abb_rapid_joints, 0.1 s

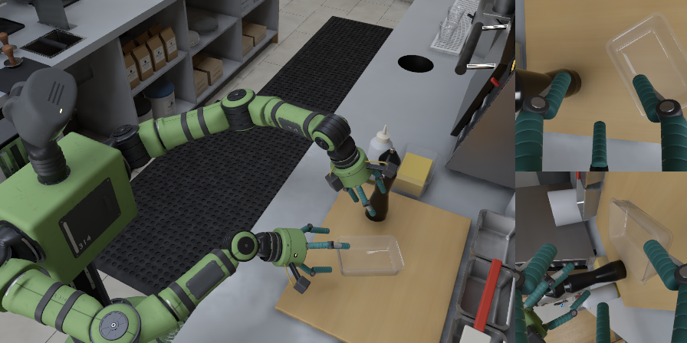R joints 83 0 -80 74 -147 41 114, 639 214 137, 70 63 -34, 9 -54 -84, 89. L joints 110 43 -96 62 -100 81 45, 666 372 163, 46 19 -87, 42 -91 3, 68. Torso joints 656. Camera 790 -414 966, -35 64 -69, 88 48 -1
T_ROB_R: MoveAbsJ [83.1,0.1,-80.2,74.2,-147.5,40.9,114.0], vmax, fine, tool0;
T_ROB_R: g_MoveTo 88.7;
T_ROB_L: MoveAbsJ [109.7,42.5,-95.7,62.2,-100.3,81.2,44.6], vmax, fine, tool0;
T_ROB_L: g_MoveTo 67.6;
Set_torso [655.8];

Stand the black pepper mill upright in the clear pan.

T_ROB_R: MoveAbsJ [83.3,4.7,-80.3,82.4,-149.4,39.7,114.4], vmax, fine, tool0;
T_ROB_R: g_MoveTo 88.4;
T_ROB_L: MoveAbsJ [114.7,41.0,-95.6,54.7,-100.1,85.4,29.0], vmax, fine, tool0;
T_ROB_L: g_MoveTo 80.5;
Set_torso [656.7];
